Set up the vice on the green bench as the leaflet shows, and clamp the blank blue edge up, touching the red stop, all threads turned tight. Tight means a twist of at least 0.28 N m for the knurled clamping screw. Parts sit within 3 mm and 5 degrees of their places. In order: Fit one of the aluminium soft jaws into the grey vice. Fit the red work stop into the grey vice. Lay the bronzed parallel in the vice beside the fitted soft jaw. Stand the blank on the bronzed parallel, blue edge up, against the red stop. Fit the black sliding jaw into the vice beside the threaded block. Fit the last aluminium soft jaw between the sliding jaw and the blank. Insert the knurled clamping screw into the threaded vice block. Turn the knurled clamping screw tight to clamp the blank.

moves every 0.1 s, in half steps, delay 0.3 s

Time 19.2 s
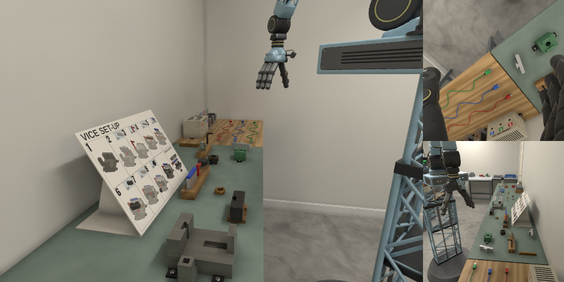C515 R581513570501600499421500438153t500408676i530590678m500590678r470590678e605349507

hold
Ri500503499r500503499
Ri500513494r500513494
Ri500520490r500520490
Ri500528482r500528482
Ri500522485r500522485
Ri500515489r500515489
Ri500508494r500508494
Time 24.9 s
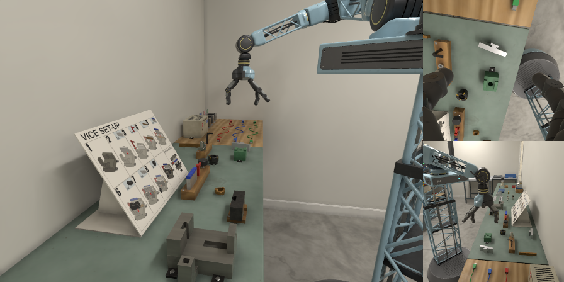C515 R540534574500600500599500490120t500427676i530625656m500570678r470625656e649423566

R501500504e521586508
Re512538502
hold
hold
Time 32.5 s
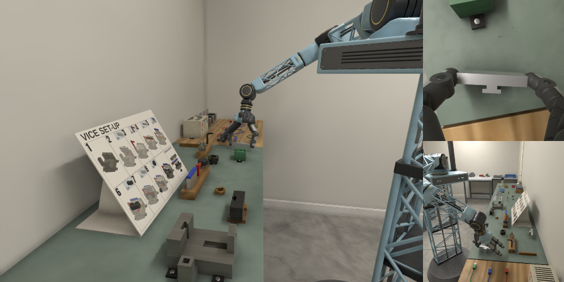C515 R540590570486594469409500541096t500438676i530611667m500557678r470611667e645462570

Ri500492505r500492505
R500496500502498502500i500492504r500492504
R500470498
R499440496500496500500e514466501
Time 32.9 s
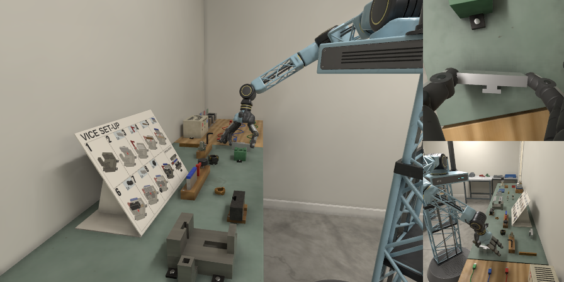C515 R540590570486594469409500541096t500438676i530603673m500557678r470603673e645462570

R494414487500490500500i500497501r500497501e510448502
R491400472500486500500e502436500
R485404450498482500500e496438499
R481416431498480500500e490444498
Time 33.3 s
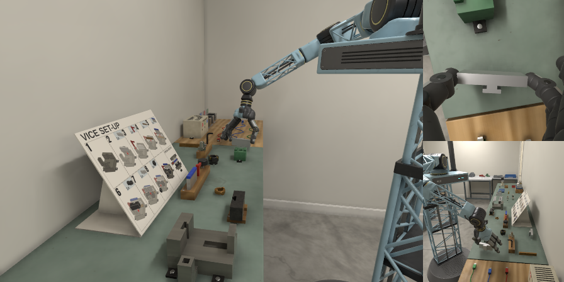C515 R539577568487594469407499536096t500438676i530596676m500557678r470596676e647455570

R476436414498480500500e480454498
R472450405500478500500e470464498
R469462398498476498500e455478499
R468470396498476498500e451480499
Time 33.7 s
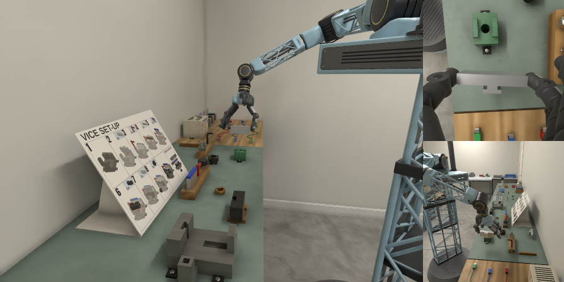C515 R536561556491594467403499524096t500438676i530595676m500557678r470595676e645442570

R468476396498474500500e447484498
R470480394498472500500e440488496
R470484394498472500500e434492495
R468488392500472500500e430500494
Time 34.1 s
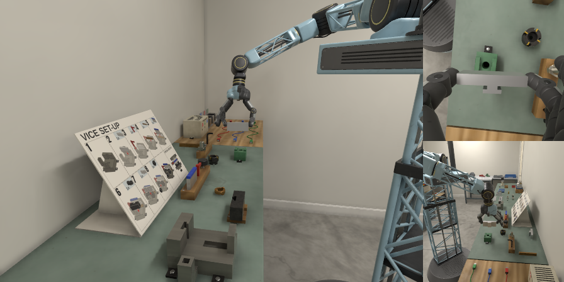C515 R529554531498594466400499503096t500438676i530595676m500557678r470595676e635437569

R468488392500470500500
R468490392498470500500
R468492392498470500500e414506483
R468492394498470500500e411510478
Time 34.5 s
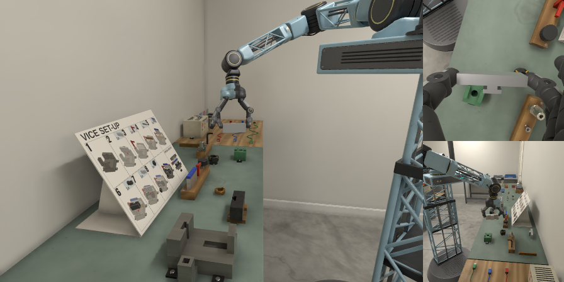C515 R523552511505594467401500485096t500438676i530595676m500557678r470595676e619436568

R470492392498470500500e407510474
R470492392500468502500e406510469
R468494392500468502500e401510462
R468496392500470500500e402510458
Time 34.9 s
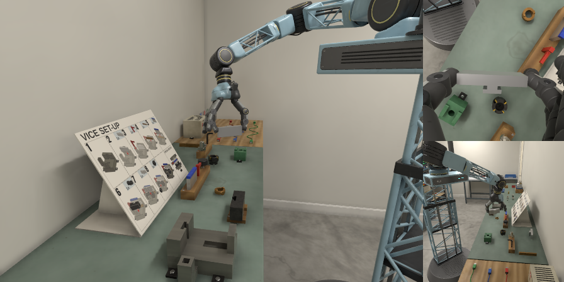C515 R516550484514594468408500460096t500438676i530595676m500557678r470595676e599437563

R468496392498470500500e398512449
R470496392498470500500e399514443
R470496392500470502500e404512440
R469496390500470502500e405514434
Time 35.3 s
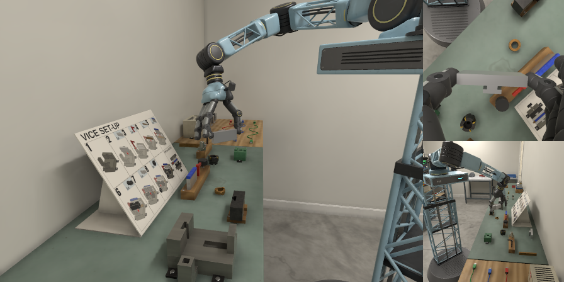C515 R510550464520594472419500442096t500438676i530595676m500557678r470595676e578439554

R469496390500470502500e404516426
R470498392500472500500e408518421
R470498392500472500500e416516420
R470496392500472502500e417518412
